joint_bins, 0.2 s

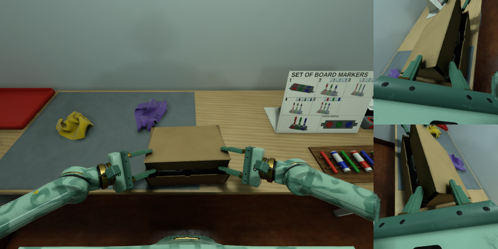R joints 16 63 -51 125 72 -15 -65, 371 -128 152, 45 80 -40, 77 -12 63, 59. L joints 3 59 -39 129 56 -20 -51, 361 125 153, 51 -76 -40, -76 -18 -63, 59. Torso joints 372. Base. Head 0 50. Camera 131 0 624, 64 0 -77, 0 -100 0

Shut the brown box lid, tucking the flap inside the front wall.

125 126 132 130 122 110 146 162 129 127 128 128 139 113 129 163 129 128 128 128 128 128
